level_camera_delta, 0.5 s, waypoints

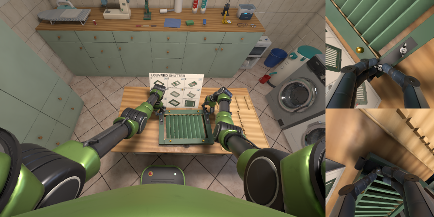R 354 899 476, -3 96 -29, 61 -21 -77, 11, tips 0 -15 146, 12 14 147, -12 13 146. L -10 898 472, 28 96 0, -69 20 -70, 10, tips 0 14 146, 12 -13 147, -12 -14 147. Base. Camera 965, 0 87 49, 100 0 0

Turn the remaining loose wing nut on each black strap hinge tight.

R498500501500521500498t500501499i500500500m500500500 L499500500500521501499t500500500i500500500m500500500 B500500500
